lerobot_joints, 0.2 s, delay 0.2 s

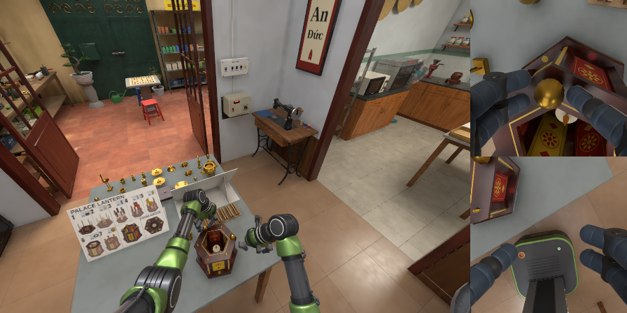R joints -5 -3 122 38 -99 109, 463 -128 1096, 17 -2 -99, -9 -100 0, 53, tips 0 -36 145, 12 35 146, -12 34 146. L joints -12 32 57 23 -74 122, 648 86 986, -10 20 -98, 39 -89 -22, 31, tips 0 24 146, 12 -23 146, -12 -24 147. Torso joints 822. Base. Head -6 38. Camera 121 -10 1841, 78 -9 -62, -11 -99 0
{"right_j1.pos": -4.5, "right_j2.pos": -3.1, "right_j3.pos": 121.5, "right_j4.pos": 38.0, "right_j5.pos": -98.7, "right_j6.pos": 108.9, "right_grip.pos": 42, "right_thumb_x.pos": 0.0, "right_thumb_y.pos": -35.6, "right_thumb_z.pos": 145.2, "right_index_x.pos": 11.5, "right_index_y.pos": 34.6, "right_index_z.pos": 146.5, "right_middle_x.pos": -11.5, "right_middle_y.pos": 34.4, "right_middle_z.pos": 146.3, "left_j1.pos": -11.6, "left_j2.pos": 31.7, "left_j3.pos": 57.1, "left_j4.pos": 23.3, "left_j5.pos": -73.7, "left_j6.pos": 121.8, "left_grip.pos": 24, "left_thumb_x.pos": 0.0, "left_thumb_y.pos": 24.3, "left_thumb_z.pos": 145.7, "left_index_x.pos": 11.5, "left_index_y.pos": -23.3, "left_index_z.pos": 146.3, "left_middle_x.pos": -11.5, "left_middle_y.pos": -23.5, "left_middle_z.pos": 147.0, "t1.pos": 822.3, "forward.pos": 0.0, "left.pos": 0.0, "turn_left.pos": 0.0, "pan.pos": -6.3, "tilt.pos": 37.8}

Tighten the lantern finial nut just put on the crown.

{"right_j1.pos": -4.5, "right_j2.pos": -3.0, "right_j3.pos": 121.5, "right_j4.pos": 38.0, "right_j5.pos": -98.7, "right_j6.pos": 108.9, "right_grip.pos": 42, "right_thumb_x.pos": 0.0, "right_thumb_y.pos": -35.6, "right_thumb_z.pos": 145.3, "right_index_x.pos": 11.5, "right_index_y.pos": 34.9, "right_index_z.pos": 146.5, "right_middle_x.pos": -11.5, "right_middle_y.pos": 34.7, "right_middle_z.pos": 146.3, "left_j1.pos": -12.9, "left_j2.pos": 29.5, "left_j3.pos": 60.8, "left_j4.pos": 5.5, "left_j5.pos": -62.6, "left_j6.pos": 168.2, "left_grip.pos": 25, "left_thumb_x.pos": 0.0, "left_thumb_y.pos": 24.6, "left_thumb_z.pos": 145.8, "left_index_x.pos": 11.5, "left_index_y.pos": -23.7, "left_index_z.pos": 146.4, "left_middle_x.pos": -11.5, "left_middle_y.pos": -23.5, "left_middle_z.pos": 147.1, "t1.pos": 822.3, "forward.pos": 0.0, "left.pos": 0.1, "turn_left.pos": 0.0, "pan.pos": -6.3, "tilt.pos": 37.8}
